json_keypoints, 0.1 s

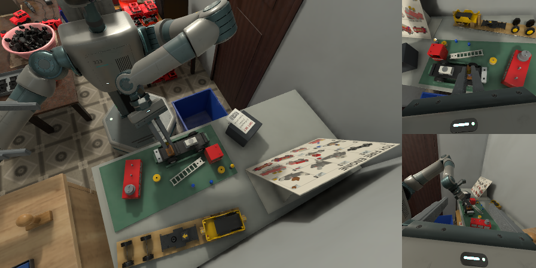R 464 -269 1094, 30 94 -13, 95 -31 -3, 128. L 584 61 902, 66 15 -74, 22 -98 0, 14. Base. Camera 866 8 1556, -36 27 -90, 46 88 8
{"right": {"points": [427.6, -382.5, 1110.4, 393.1, -246.5, 1096.4, 534.0, -291.8, 1092.2]}, "left": {"points": [504.6, 43.0, 990.1, 587.5, 44.6, 901.7, 580.0, 77.7, 901.8]}, "base": [0.0, 0.0, 0.000]}

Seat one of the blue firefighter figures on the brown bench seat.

{"right": {"points": [427.6, -382.5, 1110.5, 393.2, -246.6, 1096.3, 534.0, -291.9, 1092.3]}, "left": {"points": [504.7, 42.7, 987.1, 586.1, 51.2, 898.8, 581.7, 70.7, 898.9]}, "base": [-0.1, 0.0, 0.000]}
